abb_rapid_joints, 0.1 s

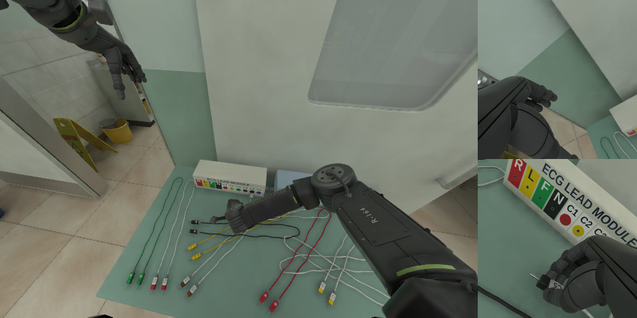R joints 72 9 -123 94 -158 63 -57, 455 43 31, 1 15 -99, 100 -2 0, 8, tips 12 30 104, 20 50 106, 6 51 105, -8 33 49, -18 34 44. L joints 153 50 -127 101 104 -72 43, 512 250 552, 0 0 -100, -100 0 0, 81, tips 13 10 103, 18 -89 104, 3 -90 105, -11 -90 102, -24 -88 86. Torso joints 802. Base. Camera 135 2 695, 70 0 -71, 1 -100 0
T_ROB_R: MoveAbsJ [71.7,9.4,-122.8,93.8,-158.1,63.2,-56.7], vmax, fine, tool0;
T_ROB_R: g_MoveTo 7.9;
T_ROB_R: Set_thumb [12.4,30.3,104.2];
T_ROB_R: Set_index [20.0,50.4,105.5];
T_ROB_R: Set_middle [6.2,51.1,104.9];
T_ROB_R: Set_ring [-8.2,33.4,49.2];
T_ROB_R: Set_little [-18.0,34.3,43.9];
T_ROB_L: MoveAbsJ [153.0,50.3,-126.7,101.1,103.6,-71.5,43.4], vmax, fine, tool0;
T_ROB_L: g_MoveTo 80.6;
T_ROB_L: Set_thumb [12.6,10.4,103.3];
T_ROB_L: Set_index [17.7,-89.0,104.3];
T_ROB_L: Set_middle [3.4,-89.5,105.2];
T_ROB_L: Set_ring [-10.5,-90.1,102.1];
T_ROB_L: Set_little [-23.7,-87.9,85.7];
Set_torso [802.2];
Set_base [0.0,0.0,0.0];

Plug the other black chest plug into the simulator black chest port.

T_ROB_R: MoveAbsJ [75.8,14.3,-120.9,102.3,-154.4,67.8,-55.5], vmax, fine, tool0;
T_ROB_R: g_MoveTo 0.0;
T_ROB_R: Set_thumb [14.5,47.3,96.9];
T_ROB_R: Set_index [18.9,40.7,102.3];
T_ROB_R: Set_middle [5.2,42.2,101.1];
T_ROB_R: Set_ring [-8.2,34.4,47.5];
T_ROB_R: Set_little [-17.9,35.3,43.2];
Set_base [0.1,0.0,0.0];
